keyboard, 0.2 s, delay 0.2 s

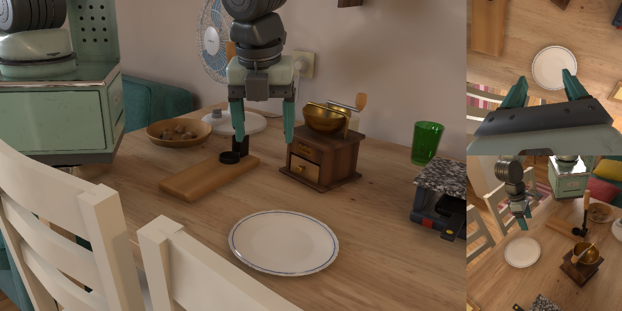R 53 233 620, 11 98 16, 97 -7 -22, 70. Camera 1183, 0 41 91, 100 -1 0

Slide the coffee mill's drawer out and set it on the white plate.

> d9 f26 w42 i7 e12 l4 x30
